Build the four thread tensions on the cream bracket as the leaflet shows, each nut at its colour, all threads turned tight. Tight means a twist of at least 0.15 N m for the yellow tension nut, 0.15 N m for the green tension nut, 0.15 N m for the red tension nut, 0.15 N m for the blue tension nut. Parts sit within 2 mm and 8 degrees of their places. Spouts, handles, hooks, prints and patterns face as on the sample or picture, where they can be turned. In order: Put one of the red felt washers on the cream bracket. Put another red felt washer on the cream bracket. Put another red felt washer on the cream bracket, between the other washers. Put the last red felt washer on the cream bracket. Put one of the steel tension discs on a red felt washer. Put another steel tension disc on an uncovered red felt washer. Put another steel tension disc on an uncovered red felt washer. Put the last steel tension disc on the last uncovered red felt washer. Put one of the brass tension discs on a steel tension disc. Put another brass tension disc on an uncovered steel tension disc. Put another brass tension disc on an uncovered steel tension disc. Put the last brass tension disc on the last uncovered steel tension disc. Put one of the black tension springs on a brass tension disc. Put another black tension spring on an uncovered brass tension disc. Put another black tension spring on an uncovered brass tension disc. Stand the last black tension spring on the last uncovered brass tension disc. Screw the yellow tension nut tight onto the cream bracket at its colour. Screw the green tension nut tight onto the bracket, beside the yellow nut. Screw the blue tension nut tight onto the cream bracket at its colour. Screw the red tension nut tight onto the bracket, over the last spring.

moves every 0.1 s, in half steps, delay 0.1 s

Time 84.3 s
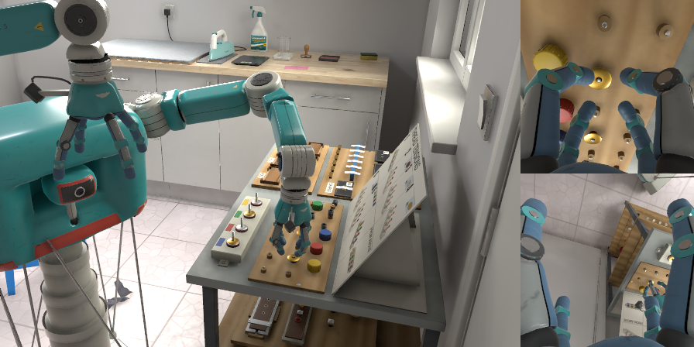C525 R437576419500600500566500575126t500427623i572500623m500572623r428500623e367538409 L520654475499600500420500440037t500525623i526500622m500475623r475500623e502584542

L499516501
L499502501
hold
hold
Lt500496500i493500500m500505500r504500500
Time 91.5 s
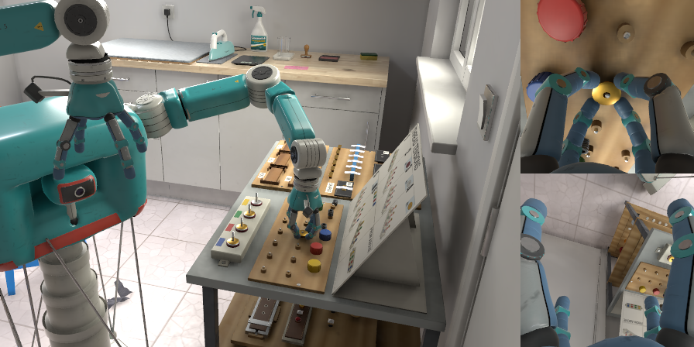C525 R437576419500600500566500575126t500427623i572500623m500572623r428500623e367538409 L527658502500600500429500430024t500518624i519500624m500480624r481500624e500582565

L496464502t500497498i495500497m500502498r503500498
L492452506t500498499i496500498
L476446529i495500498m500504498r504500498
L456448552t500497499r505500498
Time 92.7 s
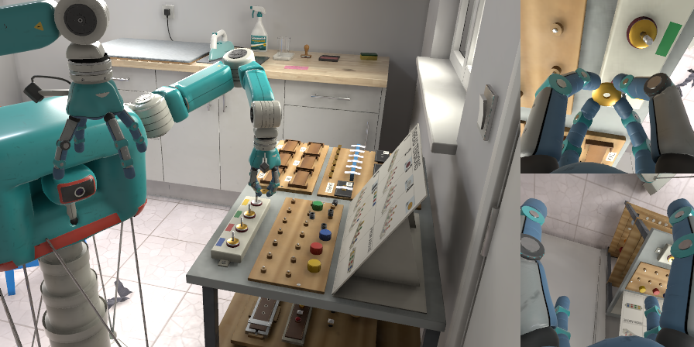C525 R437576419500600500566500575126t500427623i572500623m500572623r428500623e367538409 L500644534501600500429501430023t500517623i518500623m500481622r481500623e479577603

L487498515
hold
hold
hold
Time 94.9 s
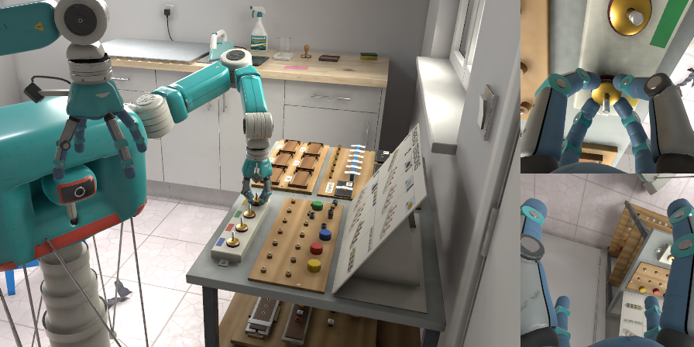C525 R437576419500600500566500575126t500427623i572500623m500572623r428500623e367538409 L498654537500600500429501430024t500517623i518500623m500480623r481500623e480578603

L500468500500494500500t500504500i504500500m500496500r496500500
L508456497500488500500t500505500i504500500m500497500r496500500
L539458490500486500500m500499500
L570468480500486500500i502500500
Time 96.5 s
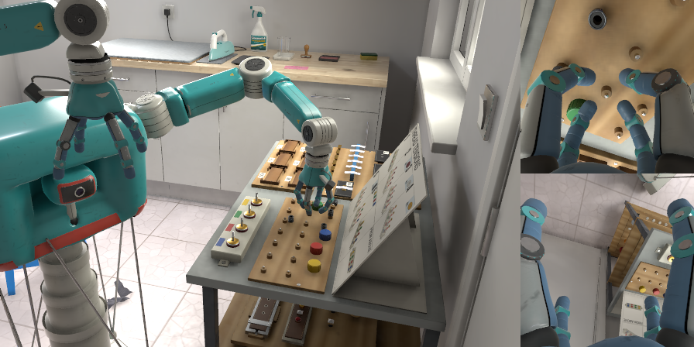C525 R437576419500600500566500575126t500427623i572500623m500572623r428500623e367538409 L535653525500600500454500411035t500524623i524500623m500476623r476500623e495580581

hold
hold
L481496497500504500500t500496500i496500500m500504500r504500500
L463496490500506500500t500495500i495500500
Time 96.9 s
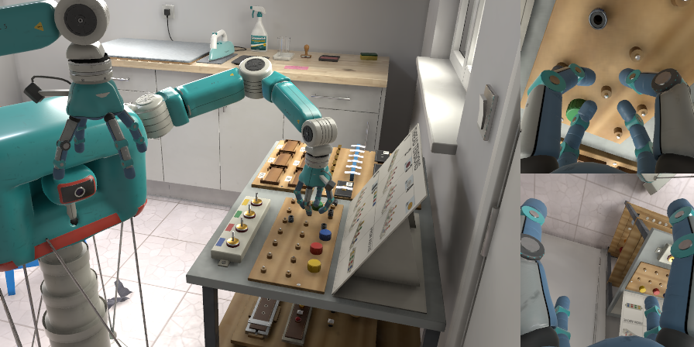C525 R437576419500600500566500575126t500427623i572500623m500572623r428500623e367538409 L535653525499600500454500411035t500524623i524500623m500476623r476500623e495580582

L448496483499506499500m500504500r504500500
L441498482499508499500t500499499i497500499m500502499r502500499
L451498485500508500500t500497499i495500498m500505498r505500498
L466498490500506500500t500499500i498500500m500501500r501500500e499494499
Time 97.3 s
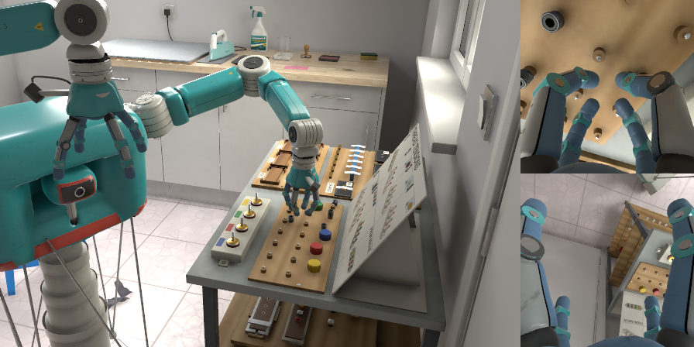C525 R437576419500600500566500575126t500427623i572500623m500572623r428500623e367538409 L524653521500600500449500414026t500520623i519500623m500480622r480500623e493579584

L483498495500504500500t500497499i496500498m500504499r504500499e500492494
Li497500499
L497496500t500501501i502500501m500500501r499500501
Lt500499500i498500500m500502500r502500500
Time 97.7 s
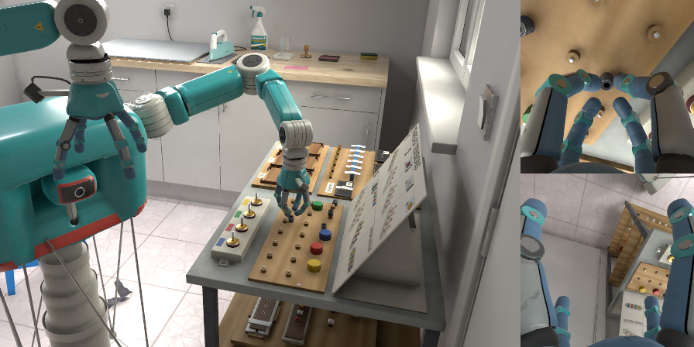C525 R437576419500600500566500575126t500427623i572500623m500572623r428500623e367538409 L521653520500600500447500415020t500517622i515500622m500483622r484500622e493578583

L499498501
L499506501t500501501i502500501m500499501r498500501
L500512503t500502501
L500516500r497500501
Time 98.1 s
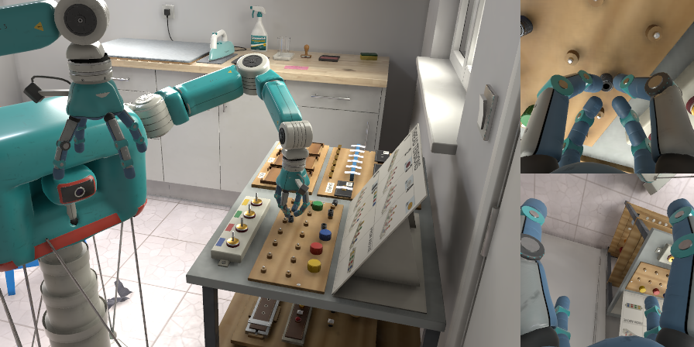C525 R437576419500600500566500575126t500427623i572500623m500572623r428500623e367538409 L521655520500600500447500415022t500518623i517500623m500483623r483500623e493579583

L500516500
L499510501m500499500
hold
hold
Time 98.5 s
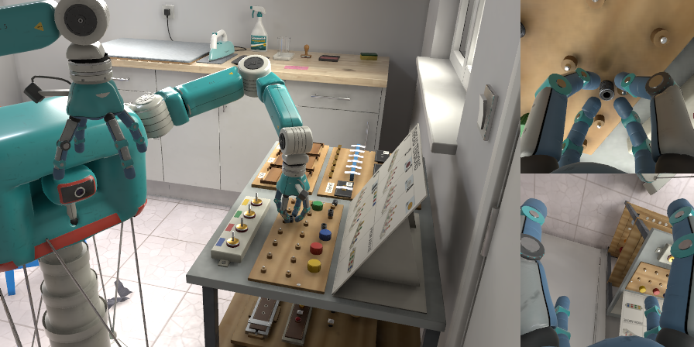C525 R437576419500600500566500575126t500427623i572500623m500572623r428500623e367538409 L521657520500600500447500415024t500519623i518500623m500481623r481500623e494579583

hold
Lt500495500i495500500m500505500r505500500
hold
Lt500495500i495500500m500505500r505500500
Lt500495500i495500500m500505500r505500500
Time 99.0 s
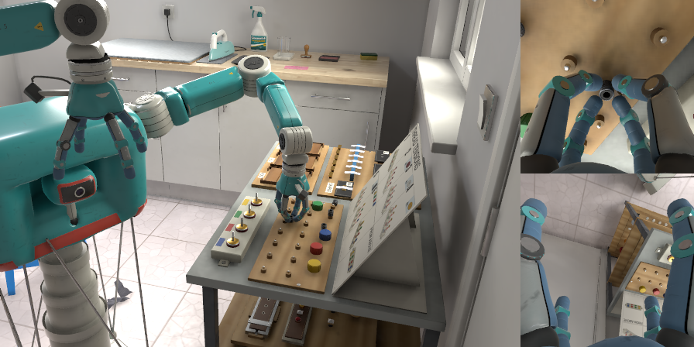C525 R437576419500600500566500575126t500427623i572500623m500572623r428500623e367538409 L521657520500600500447500415015t500514623i514500623m500485623r485500623e494579583

Lt500498499i497500499m500503499r503500499
L499494501t500494497i491500496m500508496r508500496
L499486501i491500495m500509495r508500495
L500474500500502500500m500508496r508500496
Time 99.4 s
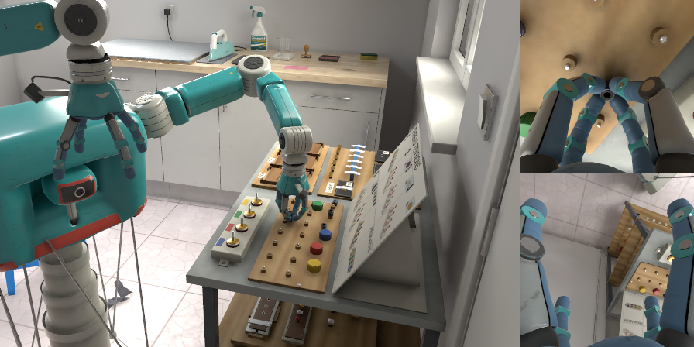C525 R437576419500600500566500575126t500427623i572500623m500572623r428500623e367538409 L521656520500600500447500415010t500512622i511500623m500488622r488500622e494579583

L497464500500506500500t500495498i492500496
L493454499500510500500
L474444498500512500500
L452442500500512500500
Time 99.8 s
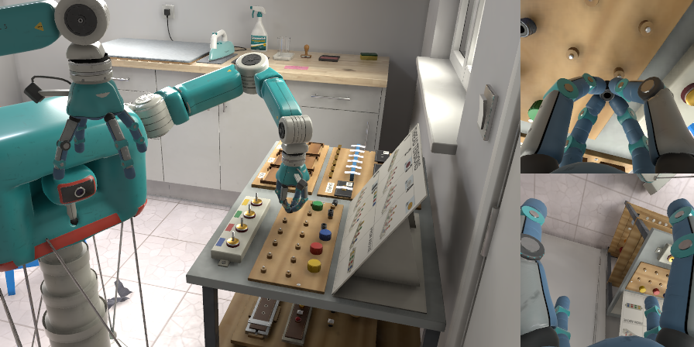C525 R437576419500600500566500575126t500427623i572500623m500572623r428500623e367538409 L519647520500600500442500419010t500512623i511500623m500488622r488500622e492577585

L426458501500512500500
L412482501500512500500
L416494500501512501500
L428496499501512501500
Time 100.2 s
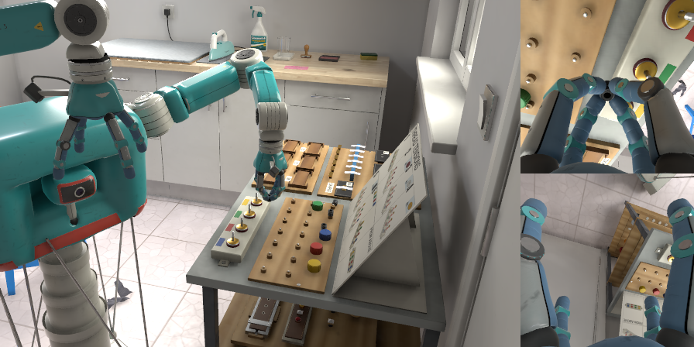C525 R437576419500600500566500575126t500427623i572500623m500572623r428500623e367538409 L502642520500600500435501424010t500512623i511500623m500488622r488500622e489575589

L446498500499514501500
L465498500499512501500
L482498499
L494498500500502500500
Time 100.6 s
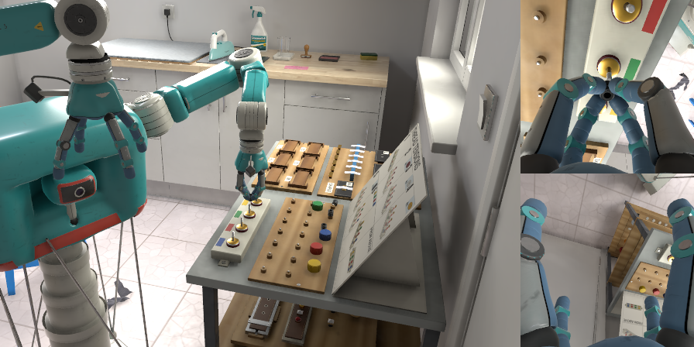C525 R437576419500600500566500575126t500427623i572500623m500572623r428500623e367538409 L493642520500600500429500430010t500512623i511500623m500488622r488500622e488575590

hold
hold
hold
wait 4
L499506499
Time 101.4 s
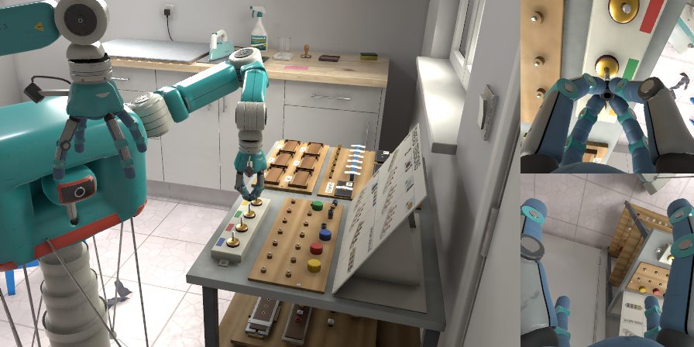C525 R437576419500600500566500575126t500427623i572500623m500572623r428500623e367538409 L493642520500600500429500430010t500512623i511500623m500488622r488500622e488575590

L499514499
L499516501
L499514501
L499516501
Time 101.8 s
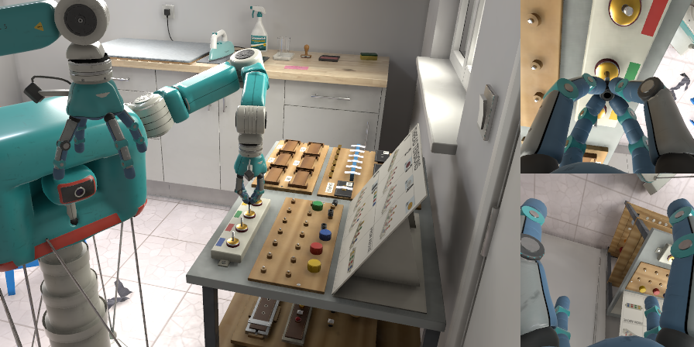C525 R437576419500600500566500575126t500427623i572500623m500572623r428500623e367538409 L493645520500600500429500430010t500512623i511500623m500488622r488500622e489576590

L499520501
L499520501
L500518500
L500510500e503496494
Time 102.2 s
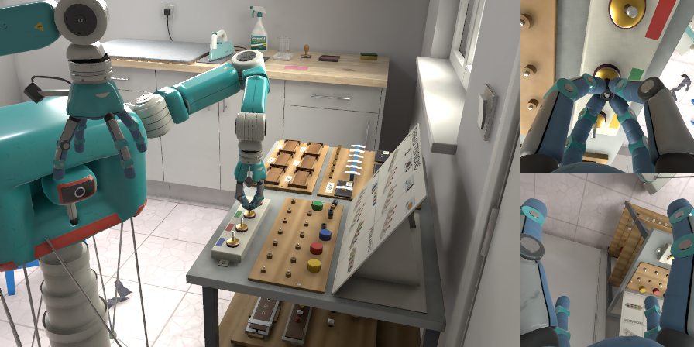C525 R437576419500600500566500575126t500427623i572500623m500572623r428500623e367538409 L493650520500600500429500430010t500512623i511500623m500488622r488500622e490577589

hold
hold
L499498501
Lt500496498i494500498m500505498r505500498
Lt500499499i498500499m500502499r502500499
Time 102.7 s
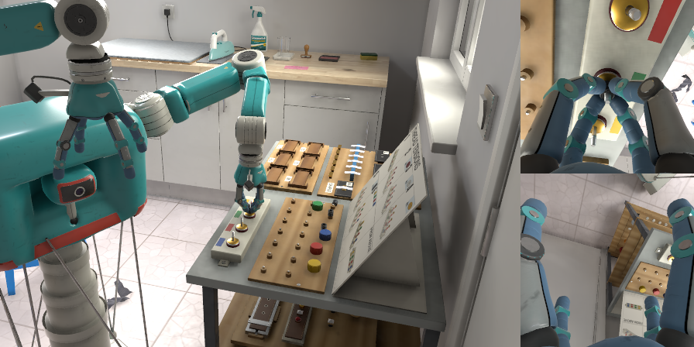C525 R437576419500600500566500575126t500427623i572500623m500572623r428500623e367538408 L493651520500600500429500430010t500512623i511500623m500488622r488500622e490576588

Lt500501500i501500500m500499500r499500500
Lt500502500i502500500m500498500r498500500
Lt500503500i503500500m500497500r497500500
L500490500t500504500i504500500m500496500r496500500
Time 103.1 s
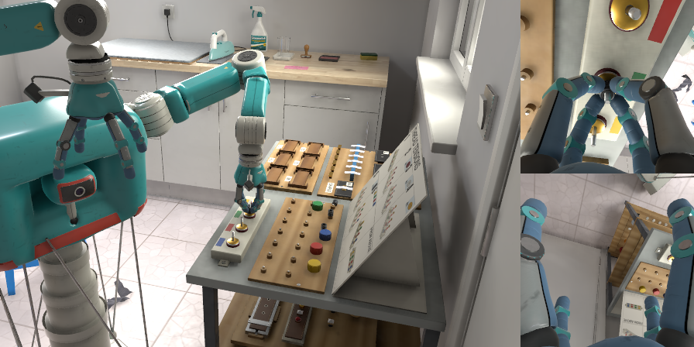C525 R437576419500600500566500575126t500427623i572500623m500572623r428500623e367538408 L493651520500600500429500430013t500513623i513500623m500486623r486500623e490576588

L500482500t500504500i504500500
L503470500t500503500i504500500m500497500r497500500
L510464498t500502500m500498500
L539472492
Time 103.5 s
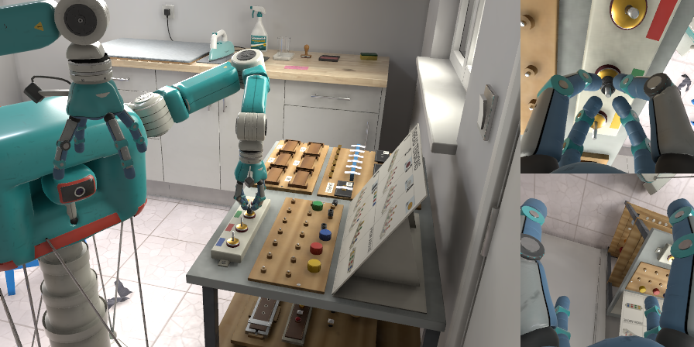C525 R437576419500600500566500575126t500427623i572500623m500572623r428500623e367538408 L494647519500600500429500430021t500517623i517500623m500483623r483500623e489575589

L572486487
L587500484m500499500r499500500
L591508486
L593508484
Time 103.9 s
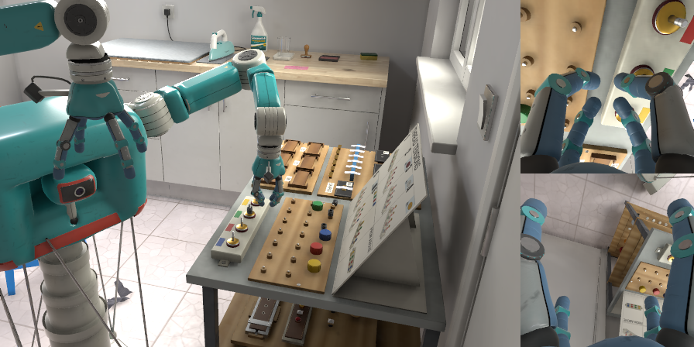C525 R437576419500600500566500575126t500427623i572500623m500572623r428500623e367538408 L510645517500600500429500430023t500518623i518500623m500482623r482500623e493576584

L591508483e522506455
L591508483e520506454
L590508484e522510449
L579514488
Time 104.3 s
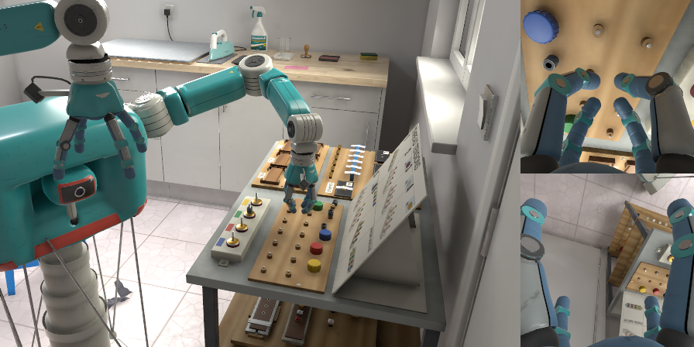C525 R437576419500600500566500575126t500427623i572500623m500572623r428500623e367538409 L530647513499600500429500430023t500518623i518500623m500481623r481500623e497578573

L563518490
L538520494
L514520499
L501512501
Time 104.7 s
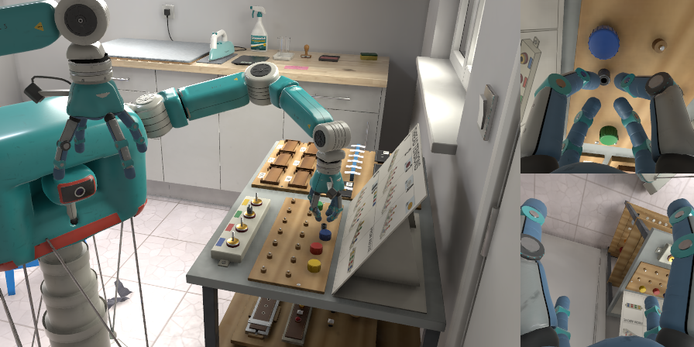C525 R437576419500600500566500575126t500427623i572500623m500572623r428500623e367538409 L542652511499600500429500430023t500518623i518500623m500481623r481500623e500582567

hold
hold
hold
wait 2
L499506501
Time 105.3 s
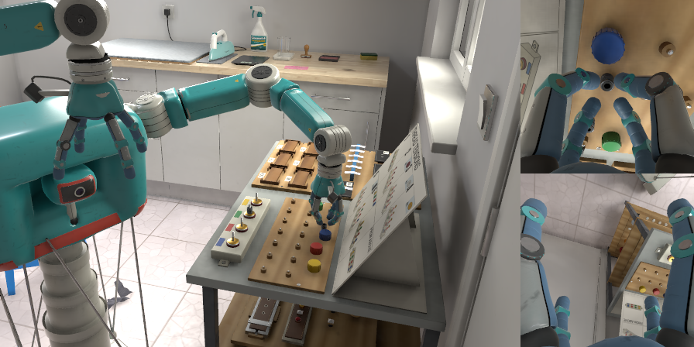C525 R437576419500600500566500575126t500427623i572500623m500572623r428500623e367538408 L542653511500600500429500430023t500518623i518500623m500481623r481500623e500582567

L497514503
L497518503
L499516501
hold
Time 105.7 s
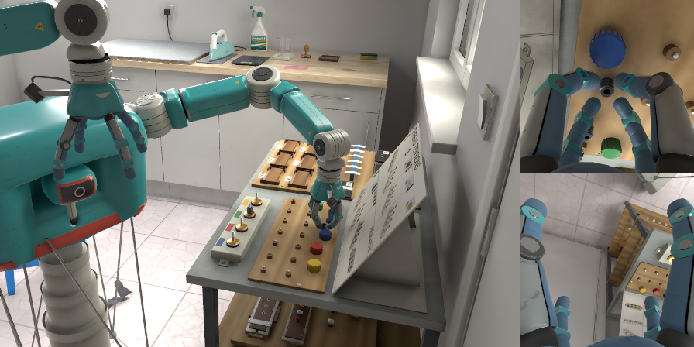C525 R437576419500600500566500575126t500427623i572500623m500572623r428500623e367538408 L542657511500600500429500430023t500518623i518500623m500481623r481500623e501584566

L499502501
hold
hold
Lt500496500i496500500m500503500r503500500
Li495500500m500504500r504500500
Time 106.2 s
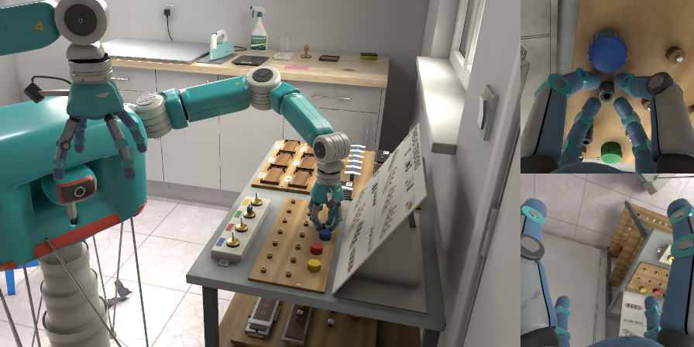C525 R437576419500600500566500575126t500427623i572500623m500572623r428500623e367538408 L542658511500600500429500430022t500518623i518500623m500482623r482500623e501584566

Lt500496500
Lt500496500i495500500m500504500r504500500
Lt500496500i496500500m500504500r504500500
L500494500m500504500r504500500
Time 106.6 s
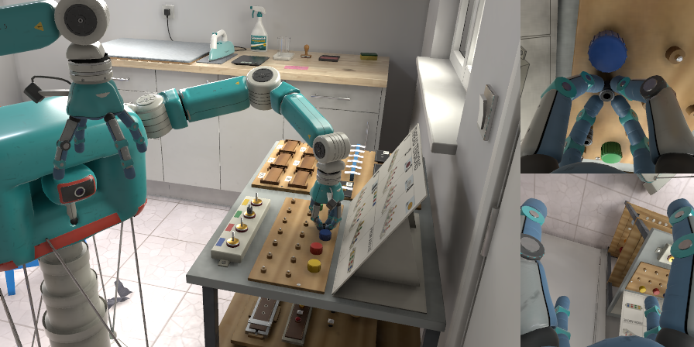C525 R437576419500600500566500575126t500427623i572500623m500572623r428500623e367538409 L542658511500600500429500430013t500512623i513500623m500486623r486500623e501584566

L500484500t500499499i497500498m500502499r502500499
L497474500t500496497i492500495m500507496r507500496
L497462500t500495497m500508496r507500496
L492452500m500507497
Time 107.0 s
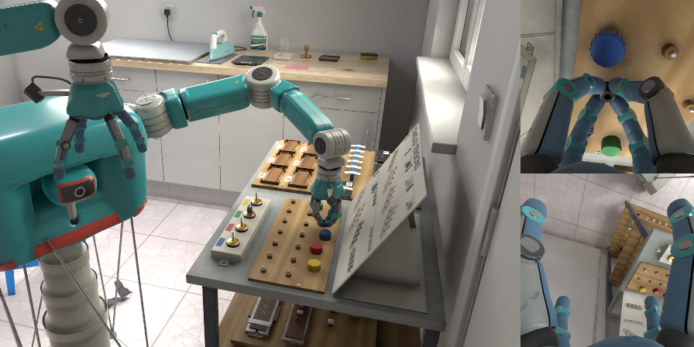C525 R437576419500600500566500575126t500427623i572500623m500572623r428500623e367538408 L542653511500600500429500430010t500511622i511500622m500488622r487500622e500582567

L469442496t500496498i494500497m500506497
L443442491
L419460488
L404484486e486480525
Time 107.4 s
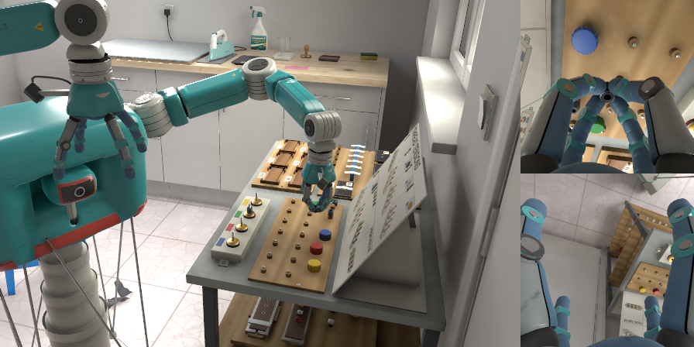C525 R437576419500600500566500575126t500427623i572500623m500572623r428500623e367538409 L530642509500600500429500430010t500511622i511500622m500488622r487500622e497577572

L399496487e488484519
L399498487e491486513
L397496485
L400496485
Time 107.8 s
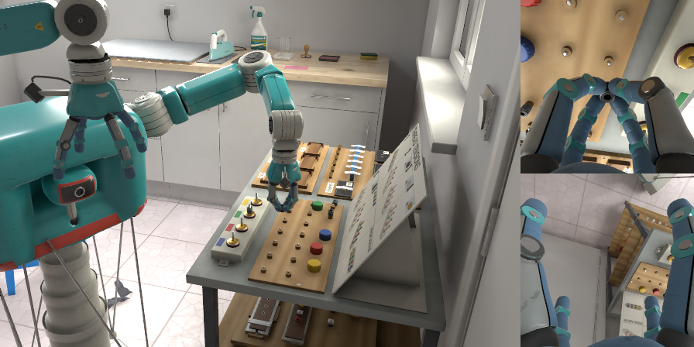C525 R437576419500600500566500575126t500427623i572500623m500572623r428500623e367538409 L508642506500600500429500430010t500511622i511500622m500488622r487500622e495574575

L409496487
L422498488
L440498492
L462498495
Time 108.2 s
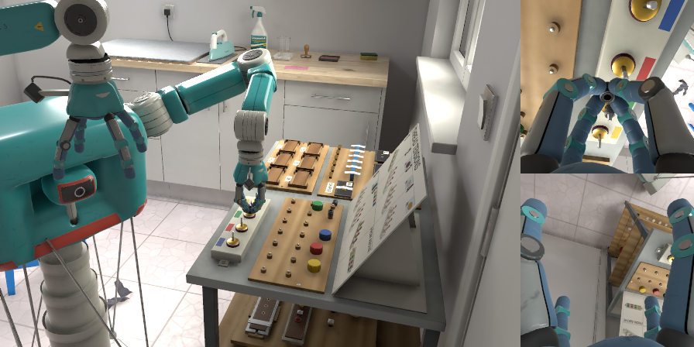C525 R437576419500600500566500575126t500427623i572500623m500572623r428500623e367538409 L491642503500600500429500430010t500511622i511500622m500488622r487500622e495573573

L480498498
hold
hold
L500496500
hold
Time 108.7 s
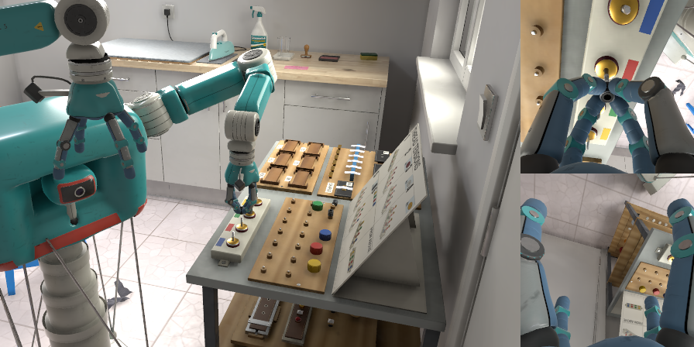C525 R437576419500600500566500575126t500427623i572500623m500572623r428500623e367538409 L489642502500600500429500430010t500511622i511500622m500488622r487500622e496572572

hold
L499506501
L499514501
L499516501
L500514500
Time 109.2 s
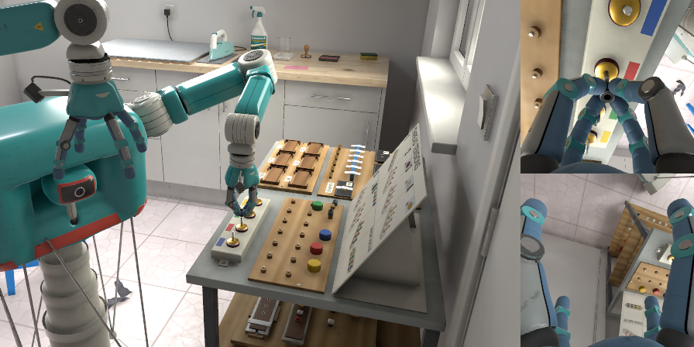C525 R437576419500600500566500575126t500427623i572500623m500572623r428500623e367538409 L489645502500600500429500430010t500511622i511500622m500488622r487500622e496573572

L500516500
L499520501i495501498
L499522501
L499520501
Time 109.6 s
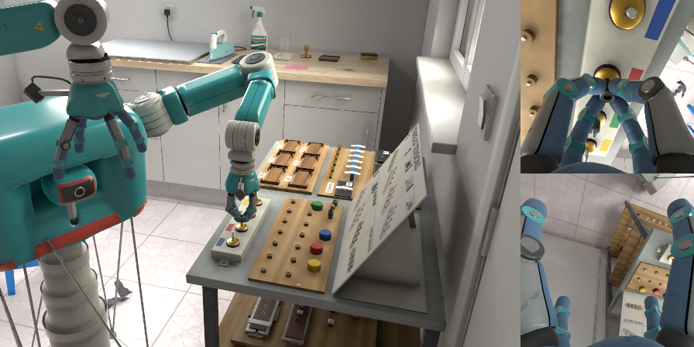C525 R437576419500600500566500575126t500427623i572500623m500572623r428500623e367538409 L489650502500600500429500430010t500511622i511500622m500488622r488500622e497575571

L499510501
hold
hold
Lt500497498i496501498m500505497r505501497
Lt500499499i498500499m500502499r502500499
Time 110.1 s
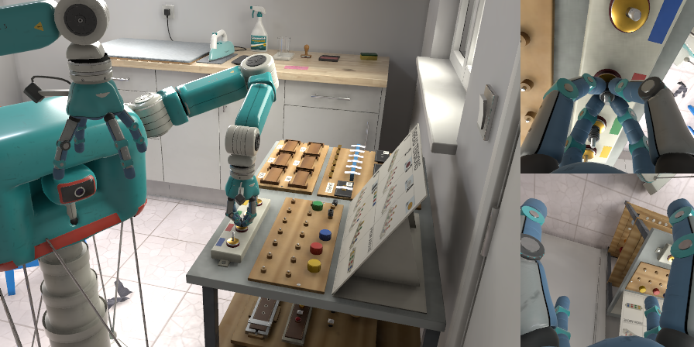C525 R437576419500600500566500575126t500427623i572500623m500572623r428500623e367538409 L489651502500600500429500430010t500511622i511500623m500488622r488500622e497576571

Lt500501500i501500500m500499500r499500500
Lt500502500i502500500m500498500r498500500
L499490501t500503500i504500500m500497500r496500500e496488496
L500482500t500504500i504500500m500496500r496500500e496488499
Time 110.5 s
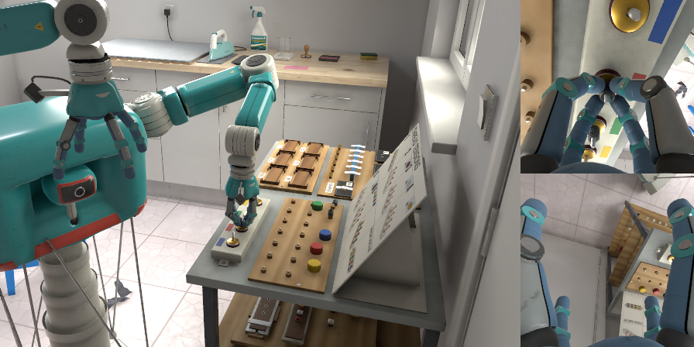C525 R437576419500600500566500575126t500427623i572500623m500572623r428500623e367538409 L489651503500600500429500430014t500513622i513500623m500486622r486500622e497575570

L501468501t500504500i505500500
L510462507t500503501
L541468518t500502501m500498501r498500501
L571480526t500502501
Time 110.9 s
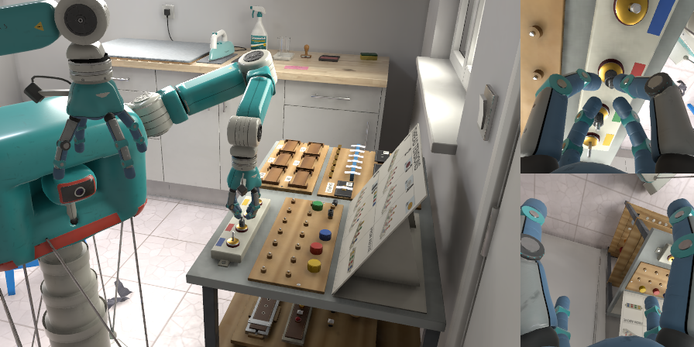C525 R437576419500600500566500575126t500427623i572500623m500572623r428500623e367538409 L493644504500600500429500430021t500518623i518500623m500483623r482500622e495573574

L587492535
L590500538i501500500m500499500
L590504538
L591504537
